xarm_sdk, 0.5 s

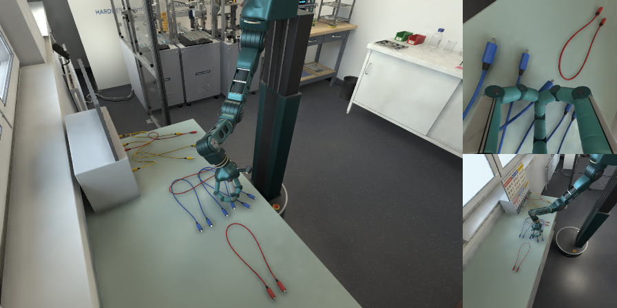R 436 455 27, 12 58 -81, 93 22 29, 1, tips 0 -10 136, 5 3 133, -9 5 136. Base. Camera 748 990 792, -38 -66 -64, -88 48 2
arm.set_servo_cartesian([435.8, 455.5, 27.0, 160.2, -30.7, 113.7])
arm.set_gripper_position(6)
arm.move_thumb(0.0, -10.3, 136.2)
arm.move_index(5.0, 2.9, 133.0)
arm.move_middle(-9.1, 5.2, 136.3)
base.move(0.0, 0.0, 0.0)

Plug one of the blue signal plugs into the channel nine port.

arm.set_servo_cartesian([436.4, 456.1, 30.3, 160.2, -30.8, 113.7])
arm.set_gripper_position(0)
arm.move_thumb(0.0, -1.7, 129.9)
arm.move_index(-2.3, -1.7, 127.1)
arm.move_middle(2.8, -1.7, 126.9)
